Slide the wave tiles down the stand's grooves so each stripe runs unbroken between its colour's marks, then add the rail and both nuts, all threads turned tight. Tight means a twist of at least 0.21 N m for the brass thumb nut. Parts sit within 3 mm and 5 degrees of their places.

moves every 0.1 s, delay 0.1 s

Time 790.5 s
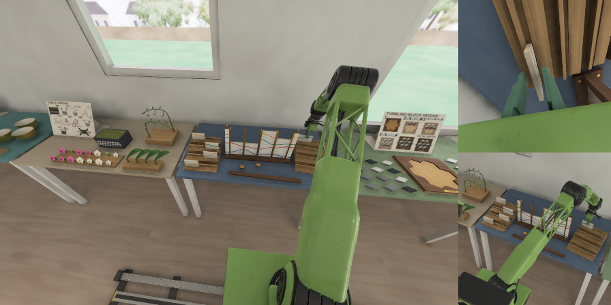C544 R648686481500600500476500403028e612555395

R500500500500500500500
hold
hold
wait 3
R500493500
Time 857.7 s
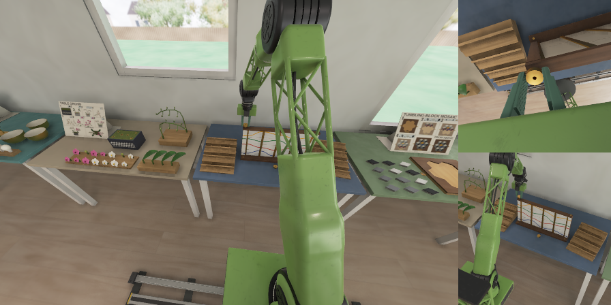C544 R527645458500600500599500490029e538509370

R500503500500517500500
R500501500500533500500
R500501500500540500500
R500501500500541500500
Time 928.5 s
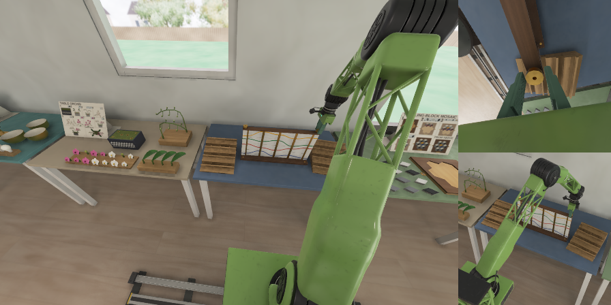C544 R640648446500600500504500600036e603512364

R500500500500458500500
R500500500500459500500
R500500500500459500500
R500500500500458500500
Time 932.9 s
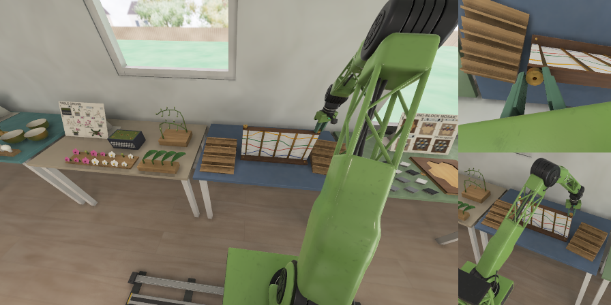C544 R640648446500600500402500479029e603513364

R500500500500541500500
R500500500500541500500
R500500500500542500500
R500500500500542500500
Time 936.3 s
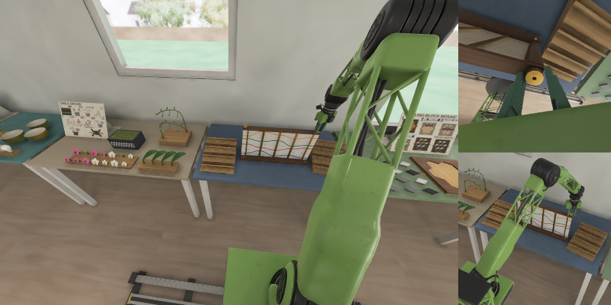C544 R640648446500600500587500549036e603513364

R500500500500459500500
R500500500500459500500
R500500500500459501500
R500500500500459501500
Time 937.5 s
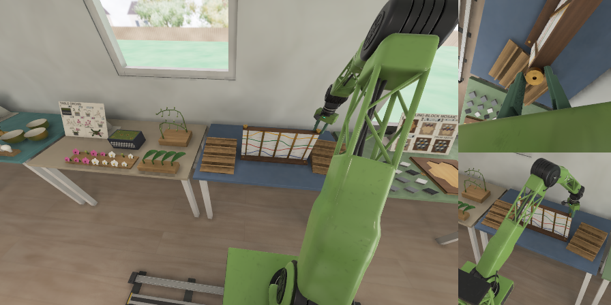C544 R640648446500600500429500570036e603513364

R500500500500459500500
R500500500500459500500
R500500500500459500500
R500500500500459500500
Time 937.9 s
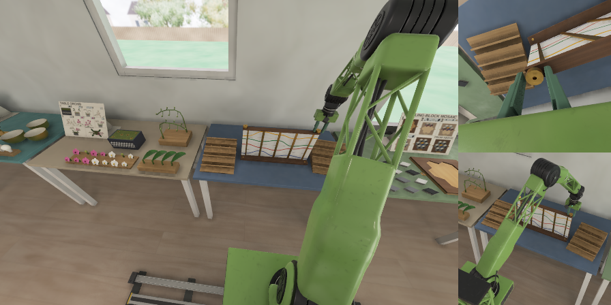C544 R640648446500600500401500516036e603513364

R500500500500459500500
R500500500500461500500
R500500500500469500500
R500500500500479500484
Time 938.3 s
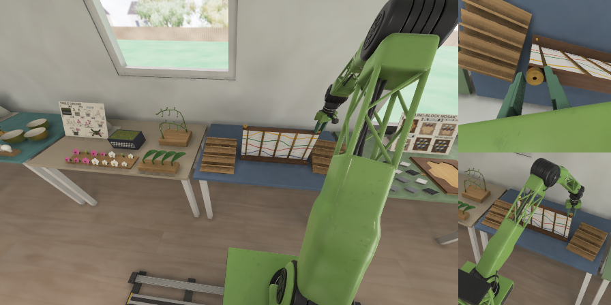C544 R640648446500600500409500458036e603513364

R500500500500489500500
R500500500500496500500
R500500500500499500500
R500500500500502500500
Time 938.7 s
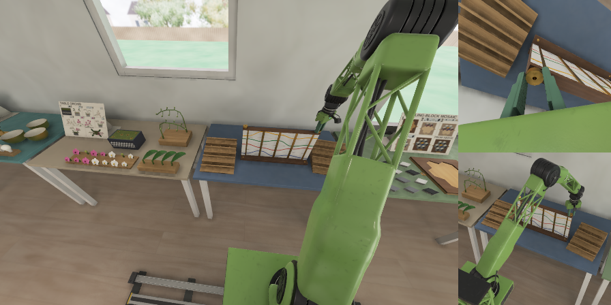C544 R640648446500600500416500445029e603513364

R500500500500517500500
R500500500500532500500
R500500500500539500500
R500500500500540500500
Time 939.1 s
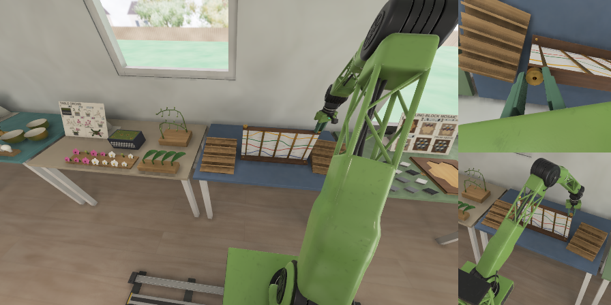C544 R640648446500600500403500474029e603513364

R500500500500540500500
R500500500500540500500
R500500500500540500500
R500500500500540500500
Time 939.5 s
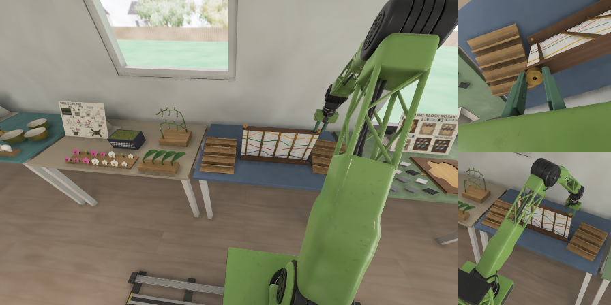C544 R640648446500600500406500533029e603513364

R500500500500540500500
R500500500500540500500
R500500500500540500500
R500500500500540500500
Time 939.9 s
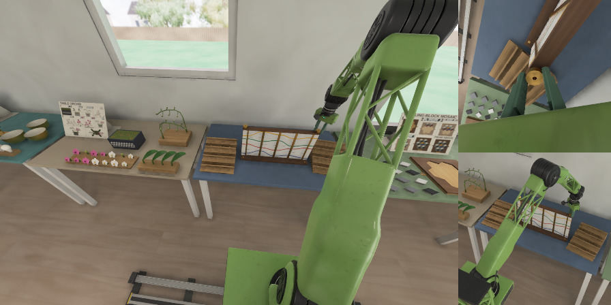C544 R640648446500600500441500581029e603513364

R500500500500540500500
R500500500500540500500
R500500500500540500500
R500500500500540500500
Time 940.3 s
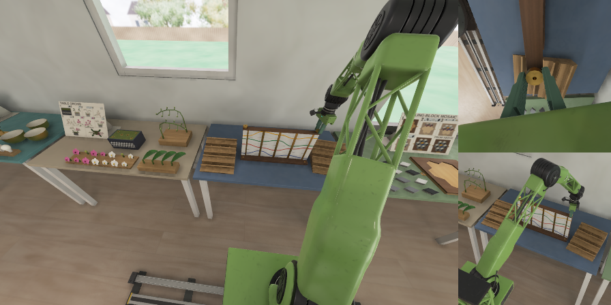C544 R640648446500600500497500600029e603513364

R500500500500540500500
R500500500500539500500
R500500500500531500500
R500500500500522500500
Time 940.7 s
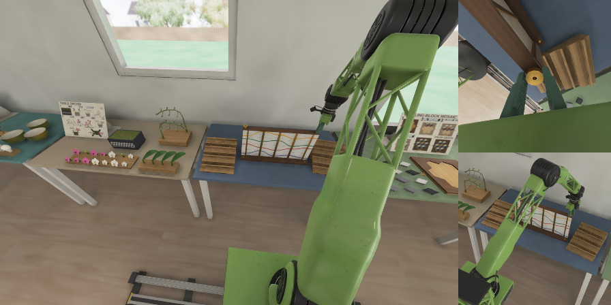C544 R640648446500600500552500586030e603513364

R500500500500512500500
R500500500500505500500
hold
hold
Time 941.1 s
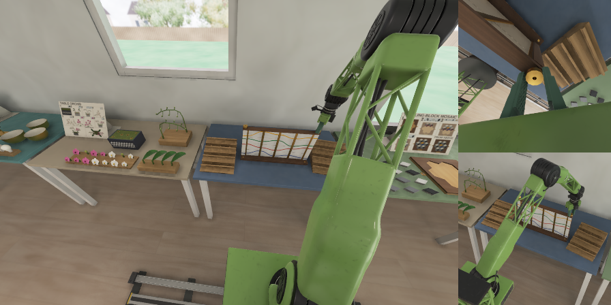C544 R640648446500600500564500577029e603513364

R500500500500509500500
R500500500500517500500
R500500500500518500500
R500500500500515500500
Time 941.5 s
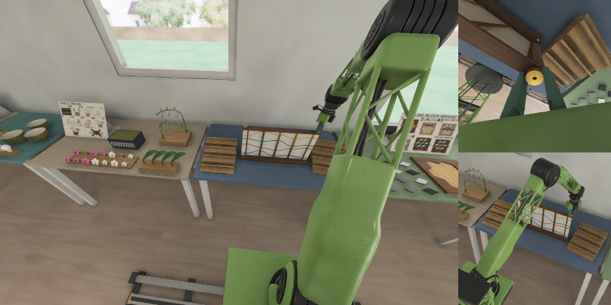C544 R640648446500600500576500566029e603513364

R500500500500511500500
R500500500500508500500
hold
hold
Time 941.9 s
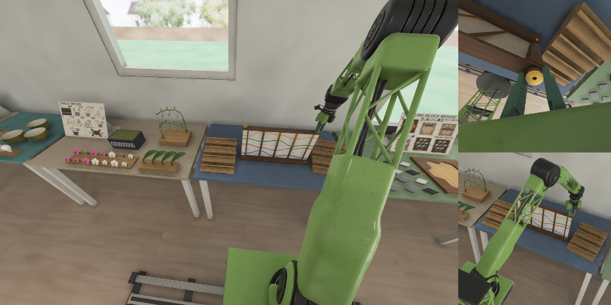C544 R640648446500600500584500554029e603513364

R500500500500501500540
R500500500500501500540
R500500500500501500538
hold
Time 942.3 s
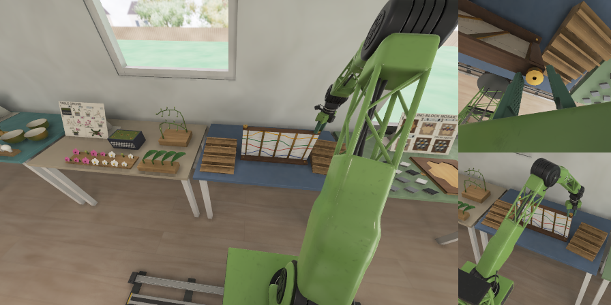C544 R640648446500600500584500554050e603513364

hold
hold
R499502500
R500497500
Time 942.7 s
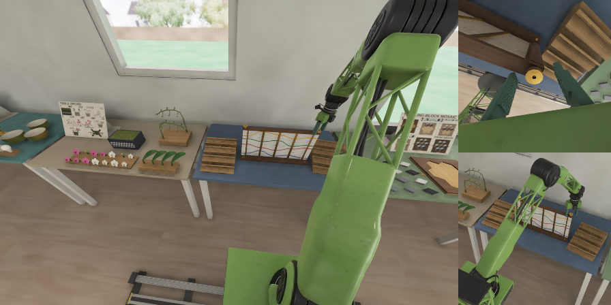C544 R640647446500600500585500553069e603512364

R500490499
R499481498
R497473495
R493466489
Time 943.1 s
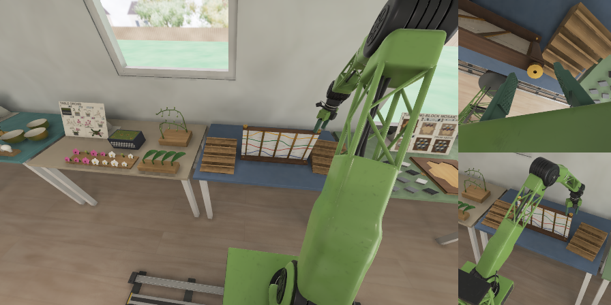C544 R640642446500600500585500553070e602510362

R489461482
R486462477
R486467477
R489477482
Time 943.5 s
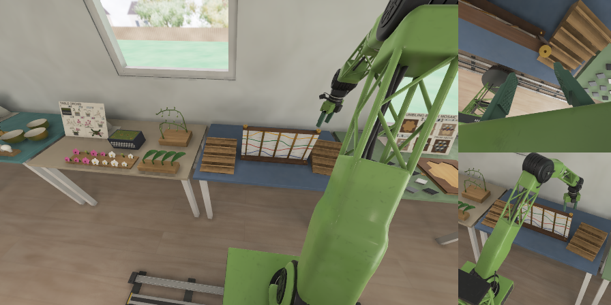C544 R635626438500600501585499553070e597500351

R493486489
R497495495
hold
R500500500
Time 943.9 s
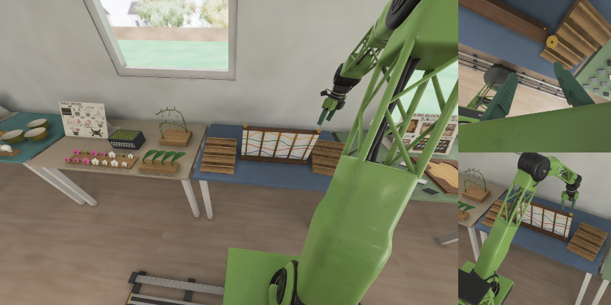C544 R633621433500600500585500553070e593495344

hold
hold
hold
hold
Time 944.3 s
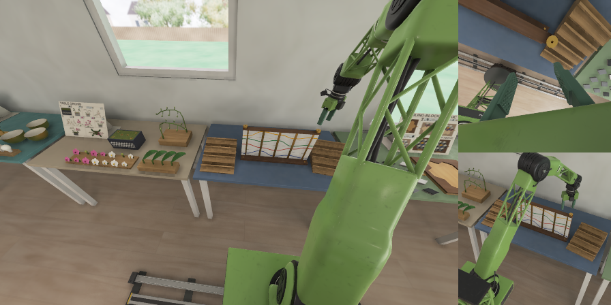C544 R633621433500600500585500553070e593495344

hold
hold
hold
hold
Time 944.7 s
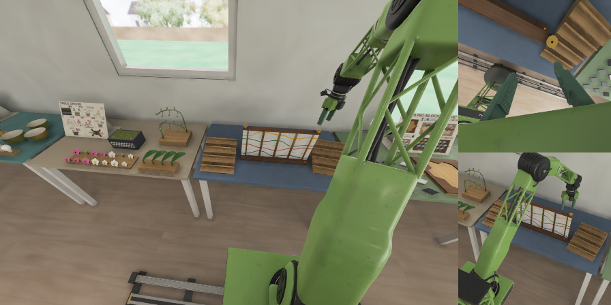C544 R633621433500600500585500553070e593495344

done
